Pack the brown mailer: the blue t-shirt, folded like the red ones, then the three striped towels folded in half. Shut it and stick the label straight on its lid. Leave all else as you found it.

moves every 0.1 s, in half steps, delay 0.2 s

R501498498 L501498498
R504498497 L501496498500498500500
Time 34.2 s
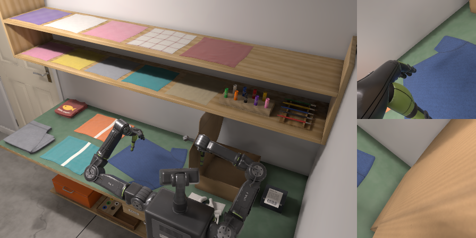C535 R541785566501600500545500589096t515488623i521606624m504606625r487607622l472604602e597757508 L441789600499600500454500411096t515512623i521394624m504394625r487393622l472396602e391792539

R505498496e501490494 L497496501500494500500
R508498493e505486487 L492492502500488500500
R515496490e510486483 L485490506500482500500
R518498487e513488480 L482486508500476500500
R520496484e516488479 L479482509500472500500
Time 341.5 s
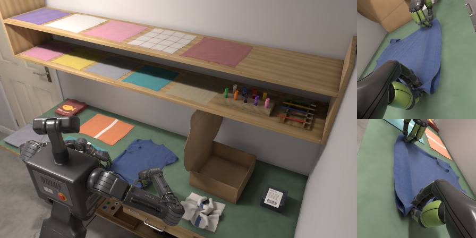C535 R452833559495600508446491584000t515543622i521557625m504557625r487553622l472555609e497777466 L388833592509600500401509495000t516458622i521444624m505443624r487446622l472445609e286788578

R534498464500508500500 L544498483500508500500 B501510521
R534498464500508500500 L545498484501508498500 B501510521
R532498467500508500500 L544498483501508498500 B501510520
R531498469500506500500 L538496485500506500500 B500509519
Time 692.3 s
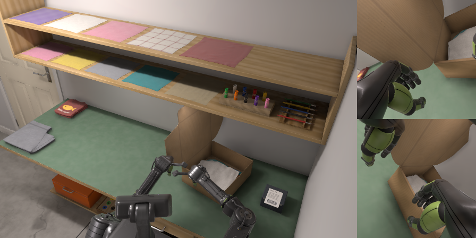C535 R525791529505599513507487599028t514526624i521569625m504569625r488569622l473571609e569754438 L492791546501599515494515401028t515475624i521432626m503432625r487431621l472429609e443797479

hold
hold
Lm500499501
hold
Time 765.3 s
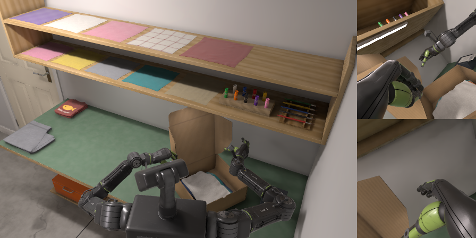C535 R581769581464533587587477544096t515488623i521605624m504606626r488607621l472604602e617762463 L498771540559577524429564472000t514458623i522449625m504449625r487450621l472447610e397788488

R483486509500486504500 L493480512501504498500
R475488504500484504500 L495482513500506500500
R471490502500484504500 L495480513
R470492501498486503500 L496480511502504501500
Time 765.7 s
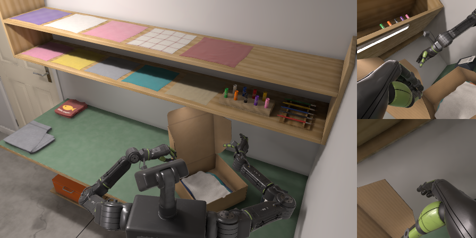C535 R578766583454532583582480554096t515488623i521605624m504606626r488607621l472604602e617761464 L496767543561577521428564474000t514458623i522449625m504449625r487450621l472447610e398786491

R470494500498490503500 L498484508500504500500
R476496498499492502500 L499488506
R483498497499494502500 L498492503500502500500
R490498497
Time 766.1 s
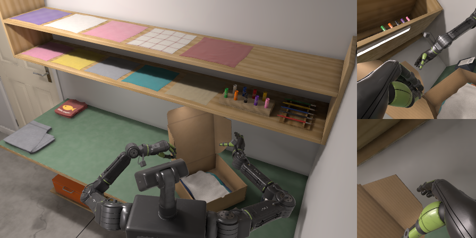C535 R572765584445531578577483561096t515488623i521605624m504606626r488607621l472604602e617761465 L496764546561577519427564476000t514458623i522449625m504449625r487450621l472447610e400784493

hold
Li499502499
hold
hold
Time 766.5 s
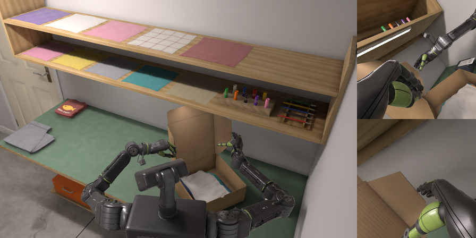C535 R570765583444531576576484563096t515488623i521605624m504606626r488607621l472604602e617761465 L495763546561577519427564477000t513458623i521448625m504449625r487450621l472447610e400784494

hold
Lt500498499
hold
hold
hold
hold
hold
hold
hold
hold
Lt501497499
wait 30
R501498498 L498498495
L496498491
R503498502 L488498484501504498500
R505496503502502501500 L484496480
R505496503 L479498479500506500500
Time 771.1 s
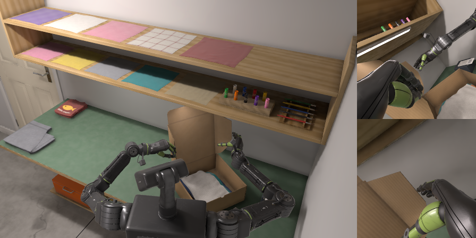C535 R570765583444531576576484563096t515488623i521605624m504606626r488607621l472604602e617761465 L495763545561577519427564477000t514458623i521448625m504449625r487450621l472447610e399784493

R507498504500502500500 L478498481500506500500
R507498504e499490506 L481498489500506500500
R507496504500502500500i501500500e499490506 L484498496500508500500
R509496505501504498500e497498505 L486500501500508500500
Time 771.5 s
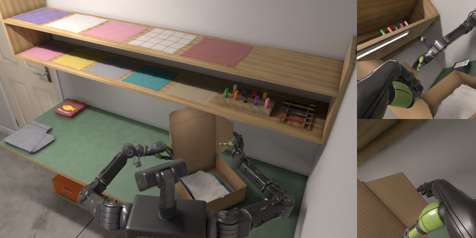C535 R572765585444531577577484562096t515488623i520606624m504606626r488607621l472604602e617760465 L491763541562576517426565480000t514458623i521448625m504449625r487449621l472447610e396784490

R509498505e497500505 L485498506500506500500
R509500505500502500500e497500505 L483498511500506500500
R509498505e497500505 L483496514500508500500
R507496504500502500500e497500505 L484496516499508502500
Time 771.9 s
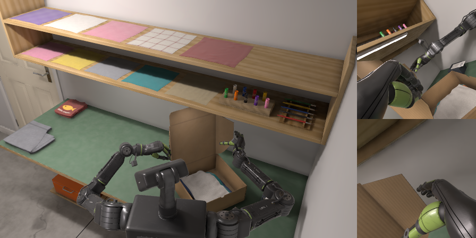C535 R574765586446531578578483560096t515488623i521606624m504606626r488607621l472604602e616760466 L488763542563576513425565484000t514458623i521448625m504449625r487449621l472447610e396784490

R507498504e497500505 L483496518499506502500
R507498504500502500500e495506504 L483496523502506501500
R509496505500504500500e496504503 L483496527500508500500
R507500504e497500505 L484496528500506500500t501497500i500503500
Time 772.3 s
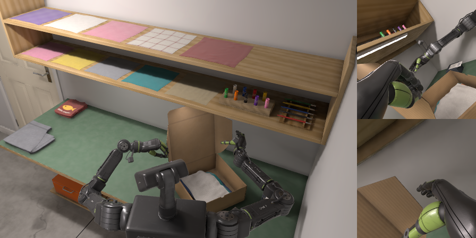C535 R576765588447531579579483559096t515488623i521606624m504606626r488607621l472604602e616760467 L484762546563577510424564488000t514458623i521448625m504449625r487449621l472447610e398783492

R504498505 L487498527500504500500
R503496502 L492496518500504500500i500503499
R503496499 L496496511
L497498505
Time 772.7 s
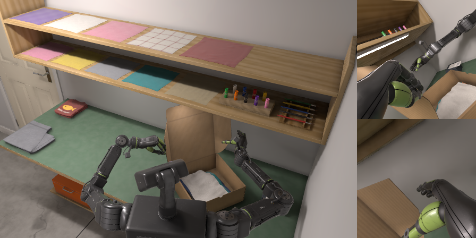C535 R578765589448531580580484558096t515488623i521606624m504606626r488607621l472604602e616760467 L481762552564576507424565492000t514458624i521449626m504449625r487449621l472447610e400782496

hold
hold
hold
hold
hold
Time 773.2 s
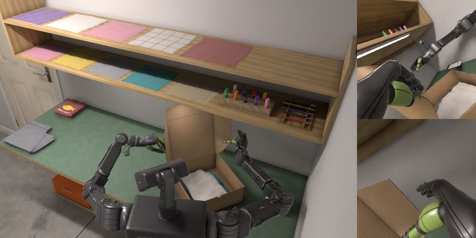C535 R578765589448531580580484558096t515488623i521606624m504606626r488607621l472604602e616760467 L481762553564577507424564492000t514458624i521448626m504449625r487449621l472447610e401781496

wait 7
L498498495
L499498490
L496498486
L493498480
L491498475
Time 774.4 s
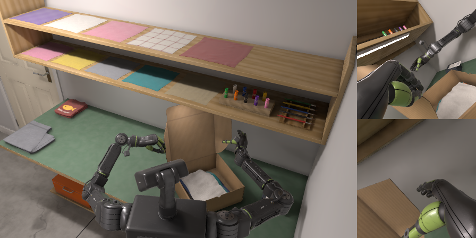C535 R578765589448531580580484558096t515488623i521606624m504606626r488607621l472604602e616760467 L481762552564577507424564492000t514458624i521448626m504449625r487449621l472447610e400782495

L490498474
L487498474
L486498476500498500500
L485498478
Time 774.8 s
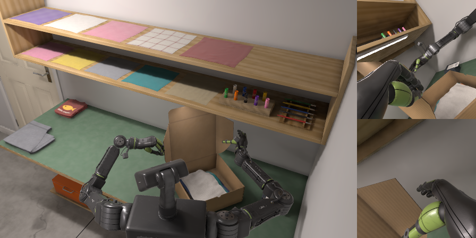C535 R578765589448531580580484558096t515488623i521606624m504606626r488607621l472604602e616760467 L479762547564577507424564492000t514458624i521448626m504449625r487449621l472447610e396783492

L483498481
L479498484
L476498486
L475498488e483494486
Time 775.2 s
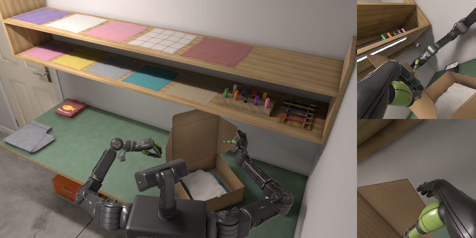C535 R578765589448531580580484558096t515488623i521606624m504606626r488607621l472604602e616760467 L476762543564577507424564491000t514458624i521448626m504449625r487449621l472447610e393783488

L477498492
L483500493
L489500496
hold
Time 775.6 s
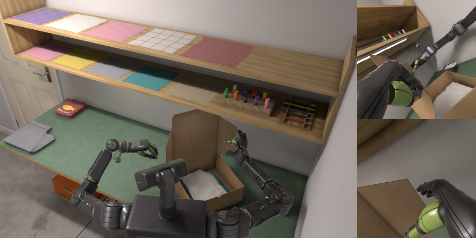C535 R578765589448531580580484558096t515488623i521606624m504606626r488607621l472604602e616760467 L471762541564576507424564491000t514458624i521448626m504449625r487449621l472447610e389783485

hold
hold
hold
hold
hold
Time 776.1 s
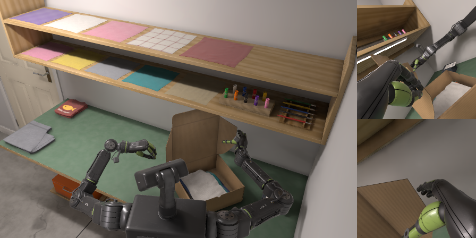C535 R578765589448531580580484558096t515488623i521606624m504606626r488607621l472604602e616760467 L470762541564577507424564491000t514458624i521448626m504449625r487449621l472447610e389782485

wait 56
R498498499
R498498503 B499501498
R496498507 L498498499500498500500 B498503496
R492496510500498500500 B497505493
R490496515500496500500 L496498500500496500500 B496507491
R489496519500496500500 L496498503500494500500t500498499 B495509489
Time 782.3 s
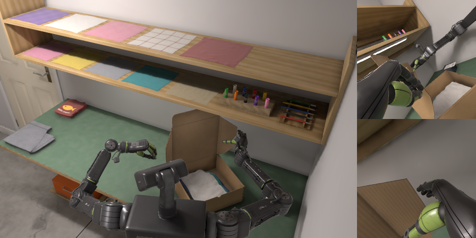C535 R578765590449531580580484558096t515488623i521606624m504606626r488607621l472604602e614760467 L470762541564577507424564492000t514458624i521448626m504449625r487449621l472447610e388782485

R487496523500494500500 L496498503500494500500 B495510487
R486496524501494498500 L496498503500494500500 B494510485
R486500529500494500500 L498498503500494500500 B493511484
R488498530500494500500 L498498503500494500500 B492513483
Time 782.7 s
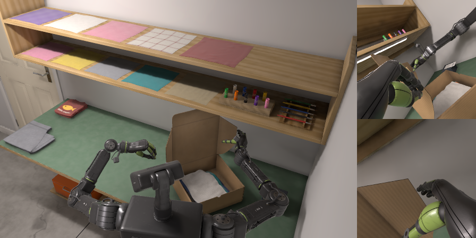C535 R578765590448531580580483558096t515488623i521606624m504606626r488607621l472604602e609759465 L470762541564577507424564491000t513458624i521449625m504449625r487449621l472447610e386782487

R487496532502494501500 L495498504500492500500 B492514482
R482496533500492500500 L494498503501492498500t501497499 B492514481
R483498534500492500500 L495498504501492498500 B492514481
R486498533500494500500 L497498505500492500500 B492514482
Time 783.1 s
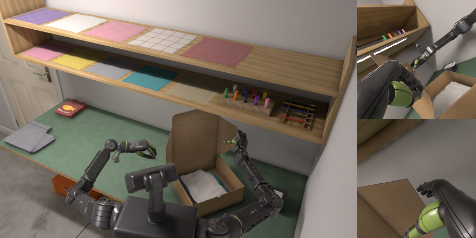C535 R578765590448531580580484558096t515488623i521606624m504606626r488607621l472604602e600759462 L469762541564577507424564491000t514458624i521449625m504449625r487449621l472447610e382782489

R487500532500494500500e474482538 L498498503500494500500 B493513482
R485498531500494500500 L498498503500494500500 B493513482
R488498530500494500500 L500498504500494500500 B493512483
R488498525500494500500 L498498503502494501500 B493511485
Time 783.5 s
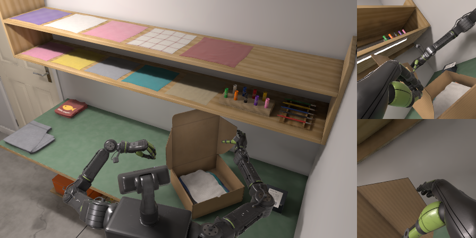C535 R578765590448531580580484558096t515488623i521606624m504606626r488607621l472604602e591755461 L470762541564576507424564491000t514458624i521449625m504449625r487449621l472447610e379782492

R490496522500494500500 L497498501502494501500 B494510486
R492498518500496500500 L500496500500494500500 B495509488
R493496517500496500500 L499498502 B496508490
R495500513 L499500502500498500500 B496506492
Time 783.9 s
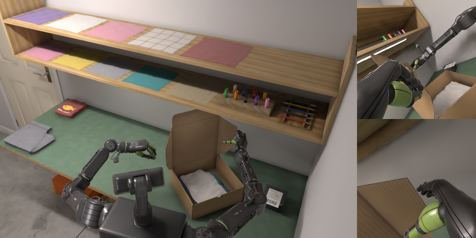C535 R578765590448531580580484558096t515488623i521606624m504606626r488607621l472604602e583752461 L469762541564577507424564492000t514458624i521449625m504449625r487449621l472447610e376782494

R498498508 L500498500500498500500 B497504494
R497498501 B499502496
R501498498
hold
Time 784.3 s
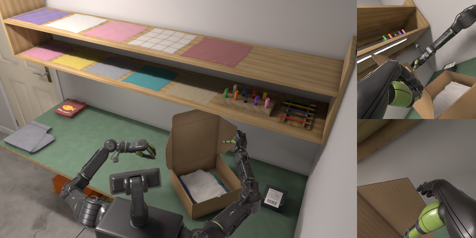C535 R578764590449531580580484557096t515488623i521606624m504606626r488607621l472604602e580750461 L469762541564577507424564492000t514458624i521449625m504449625r487449621l472447610e375782495

hold
hold
hold
hold
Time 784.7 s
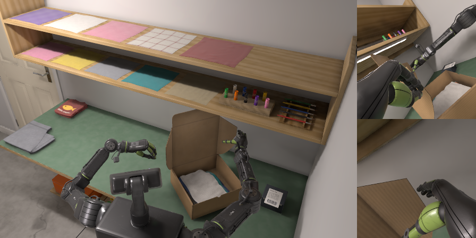C535 R578765590449531580580484557096t515488623i521606624m504606626r488607621l472604602e580750461 L470762541564577507424564492000t514458624i521449625m504449625r487449621l472447610e375782495

hold
R499498497
hold
hold
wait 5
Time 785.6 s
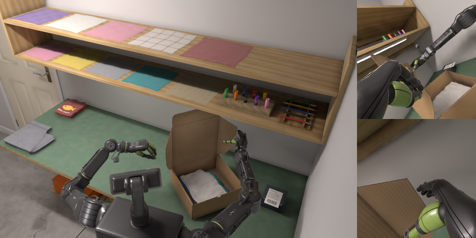C535 R578765590449531580580484557096t515488623i521606624m504606626r488607621l472604602e579750461 L470762541564577507424564492000t514458624i521449625m504449625r487449621l472447610e375782495

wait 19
Rt500503501i500498501m500497500r500497500l500499501 L502498501
R498498495t500505502i500495502m500495500r500495500l500497502 L505498507
R497496494500502500500r500495500 L509498517
R495496493500504500500t500504501i500496501m500501500r500495500l501495503 L513498526
R494496494500504500500t500509502i499494501m500501500 L517500532
R492496493500504500500t500503500i500497500m500496500r500495500l500499501 L518500537
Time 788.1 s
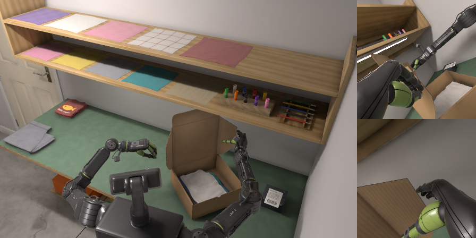C535 R578764590450531581581484557094t515493624i521601626m504602626r488602622l472601604e580751460 L471762544564577507424564492000t514458624i521449625m504449625r487449621l472447610e379782498

R493494492502504501500t500503499i500497499m500496499l500498501 L519498540
R493494492502504501500t500500499m500491500r500495500l500497501 L518498537500498500500
R493494492500504500500t500502499i500497499m500495500r500496500l500496502 L518498533
R493496492500504500500t500504500i500495500m500495500r500495500l500495502 L514498528
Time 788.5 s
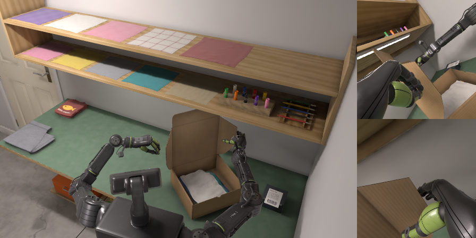C535 R576764589452531582583484554085t515498625i521596626m504599625r488597621l472598606e581754459 L475762553564577506424564492000t514458624i521449625m504449625r487449621l472447610e386781503

R492496493501504498500t500505500i500495500m500495500r500496500l500498501 L510498519
R492496493501504498500t500503500i500498500m500499500r500495500l500496501 L506498510
R490494492500504500500t500509500i500495500m500497500r500496500 L505498503
R493494492500504500500t500505500i500494500m500495500r500495500l500495501 L506498497
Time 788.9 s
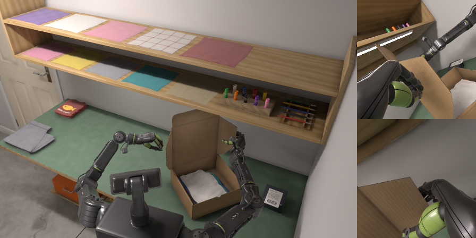C535 R575764588455531584584483551075t515502624i521591625m504592625r488591621l472592608e581756458 L478762559564577507424564491000t514458624i521449625m504449625r487449621l472447610e390780505

R493494492502504501500t500505500m500495500r500496500 L513496493502498501500
R493494492502504501500t500504500i500500501m500495500r500495500l500495500 L518498492
R492494493500504500500i500502500m500495500r500496500l500497500 L521496491501498498500
R492494493500504500500t500504500m500495500r500495500l500495500 L521496491
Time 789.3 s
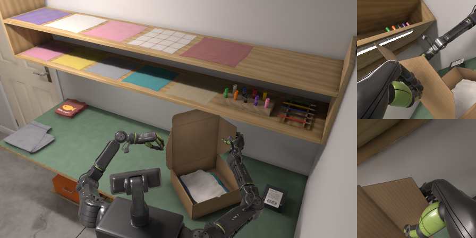C535 R574763587458531585586484548064t515508624i521586625m504588625r488586621l472587609e582757457 L480762559563577508424564491000t514458624i521449625m504449625r487449621l472447610e392780506

R490494492500504500500t500504500i500502500m500495500l500497500 L519498490500496500500
R492496493500506500500t500504500i500501500m500495500r500495500l500495500 L517498491500494500500
R492496493t500504500m500495500 L514496492500492500500
R490496492500504500500t500504500i500501500m500495500r499500500l500495500 L512498491500492500500
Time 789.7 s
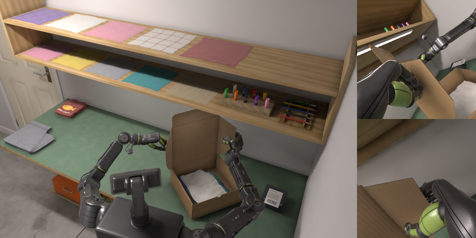C535 R573762586461531587588484546058t515513624i521589626m504582625r488581622l473581609e582758457 L484762558564577509424564489000t514458624i521449625m504449625r487449621l472447610e393781506

R493494492500504500500t500504500i500501500m500495500r500502500 L509498491500492500500
R492494493501504498500t500504500m500495500r500502500l500495500 L508498493500492500500
R492494493501504498500t500504500m500495500 L508496493501492498500
R490494494502504501500t500504500m500501500l501495500 L509496491501490498500
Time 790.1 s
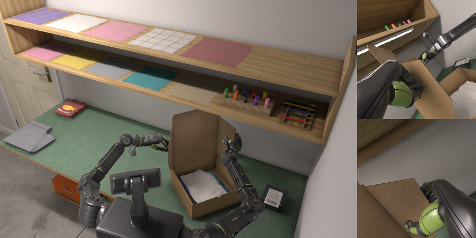C535 R571762585464531588589484543051t515517624i521590626m504576625r487580622l472577609e582759457 L487762557563577513425564485000t514458624i521449625m504449625r487449621l472447610e392781505

R490494494502504501500t500504500m500501500l501500500 L509498491500490500500
R492494493500504500500m500502500 L509498491499492502500
R492494493500504500500t499503500 L510498494500492500500
R492494493500504500500t499509500 L512498495500492500500e499496502
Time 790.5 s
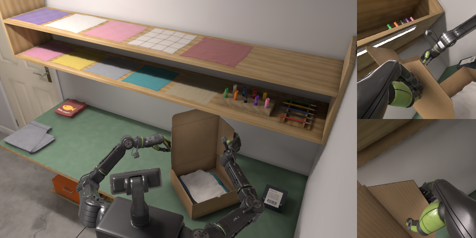C535 R570761584467531589590483539046t516522624i521590626m504576626r488581622l472575609e582760457 L489762556562577517426564479000t514458624i521449625m504449625r487449621l472447610e391781505

R492496493500504500500t500503499i500498500m500498499r500499500l501504500 L512498495500492500500
R492496493500504500500t501507498i500495500m500496499 L512498495500490500500
R492496493500504500500t501510496i500492500m500494498r500498500 L515498494500490500500
R492494493500504500500t501509497m500495499r500498500 L514498496500492500500
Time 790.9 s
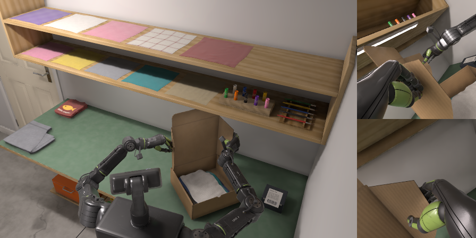C535 R569761583470531590592483537040t515528624i521589625m504576625r488580622l472578609e581760457 L491762556561577521428564475000t514458624i521449625m504450624r487449621l472447610e391781505

R492494493500504500500t501508498i500495500m500495499r500498500l500499500 L512496495500492500500
R492494493502504501500t500501500i500499500m500498500r500498500 L511496497500492500500
R495496493502504501500t500502499i500498500m500497499r500498500 L511498497502492501500
R495496493500504500500t500503499i500498500r500497500 L511498497502492501500
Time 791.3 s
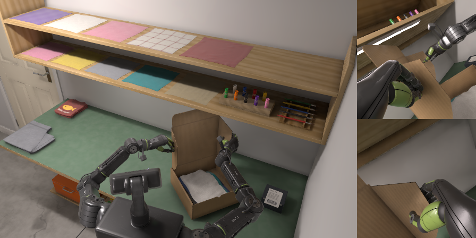C535 R567760582472531591593484534024t516537621i521581626m504572625r488578622l473579609e581760458 L493762555559577525430564470000t514458624i521449625m504450624r487449621l472447610e392781506

R493494492500504500500t501508498i500493499m500492499l500499500 L511496497500490500500
R492492493501504498500r500497500 L513496498500490500500
R494494494501504498500t500506499i500494499m501492499r500497500 L511498497500492500500
R494496494500504500500t500505499i500496500m501493499l500499500 L508498498500494500500
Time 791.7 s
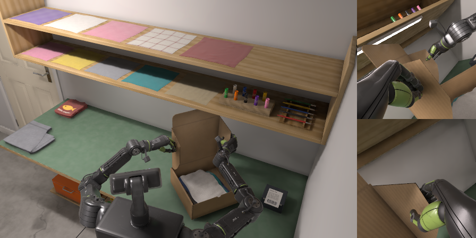C535 R566760581475531592594484531016t517542620i521577625m503570624r488575622l473578609e581761458 L496762556557577529432564465000t514458624i521449625m504450624r487449621l472447610e395782506

R494496494i500496500r500497499 L505498498500496500500
R496496495500502500500t500504500i500497500m500494499l500499500 L504498497
Rt500503500i500497500m500494499r500498500l500499500
Rt500503500i500497500m500494499r500499500
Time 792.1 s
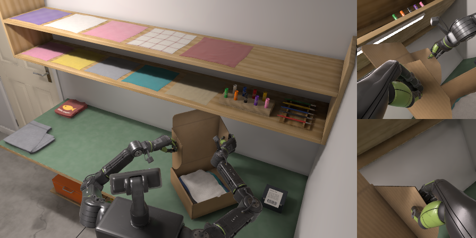C535 R565760581477531592594483529005t517548619i521571625m504564624r488572621l472577609e580761458 L497762556556577532433564462000t514458624i521449625m504450624r487449621l472447610e396783506

Rt500504499i500496499m500494499l500499500
Rm500494498r500498500
Rt500505498i500497499m500493498l500499500 L501498498
Rl500499500
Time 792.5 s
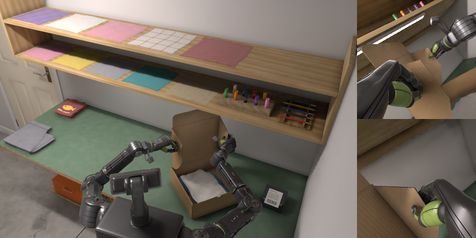C535 R565760581478531593594483528000t517550619i521567624m504562625r488570621l472576609e580761459 L497762556556577532433564462000t514458624i521449625m504450624r487449621l472447610e396783506

Rr500499500
Rt500505498m501492498r500498500l500499500
hold
R498498495i500499500l500499500 L502500497
R498500492t500506498r500499500 L504500493
R499502486501500498500m500492497r500499500l500499500 L504502489
R499504481i500498500 L506504485
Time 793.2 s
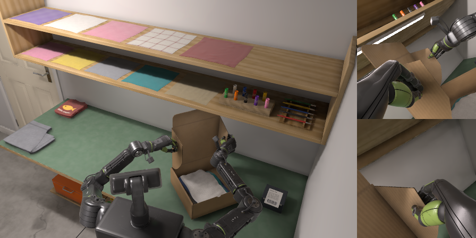C535 R565760580478531593594483528000t517550620i521566624m504562626r488567621l472574609e580761458 L497762556556577532433564462000t514458624i521449625m504450624r487449621l472447610e397783506

R499506477503500499500t500507497m500491496r500499500l500499500 L508506482
R498508474504500497500m501490496r500499500 L508506482500500500500
R500510475502498497500i500497499l500499500 L506508481
R504510477r500499500 L506508481
